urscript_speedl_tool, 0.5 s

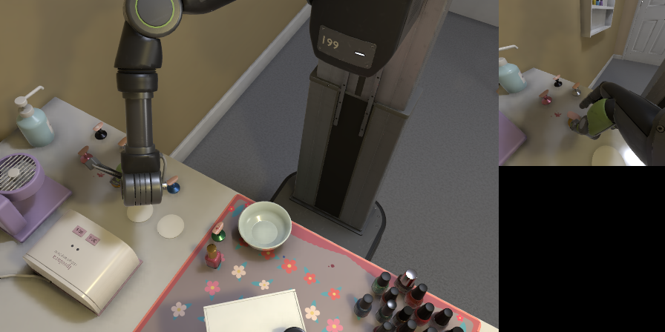R -283 828 582, -64 75 15, 35 12 93, 18, tips 16 27 113, 18 72 113, 7 50 71, -12 46 63, -26 44 58. Camera 876, 0 81 59, 100 0 0

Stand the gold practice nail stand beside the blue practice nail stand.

speedl(in_tool([0.001, 0.000, 0.040, 0.00, 0.00, 0.00]), a=5)
rq_move(200)
set_thumb([0.000, 0.000, 0.000])
set_index([0.000, 0.000, 0.000])
set_middle([0.000, 0.000, 0.000])
set_ring([0.000, 0.000, 0.000])
set_little([0.000, 0.000, 0.000])
